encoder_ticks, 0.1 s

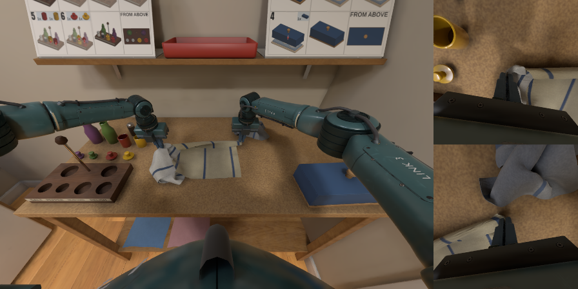R joints 86 11 -99 45 -92 72 -145, 651 -118 71, 18 2 -98, 0 -100 -2, 2. L joints 96 39 -111 77 93 -66 38, 584 248 87, 18 -2 -98, -1 -100 2, 4. Torso joints 335. Base. Head 0 41. Camera 113 0 511, 75 0 -66, 0 -100 0
3024,2176,927,2561,1007,2862,402,2,3140,2490,787,2929,3103,1300,2480,4,335,0,0,2048,2049,2519

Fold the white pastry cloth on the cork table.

3024,2184,924,2564,1002,2863,403,2,3141,2501,786,2927,3099,1295,2473,0,335,0,0,2048,2049,2519
